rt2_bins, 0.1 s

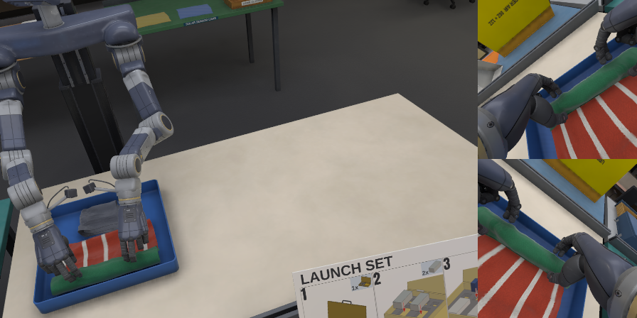R 706 -77 64, -3 13 -99, 99 12 -2, 43, tips 15 18 125, 24 76 126, 6 75 125, -10 41 66, -22 39 60. L 704 78 65, -3 -13 -99, -100 9 2, 42, tips 15 -18 125, 24 -76 125, 6 -75 125, -10 -41 66, -22 -39 60. Base. Camera 1528 224 916, -77 19 -60, 30 95 -10

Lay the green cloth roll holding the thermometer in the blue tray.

0 116 128 139 128 128 128 141 128 128 128 128 128 128 128 128 128 128 128 128 128 128 128 116 128 139 128 128 128 142 128 128 128 128 128 128 128 128 128 128 128 128 128 128 128 128 128 128
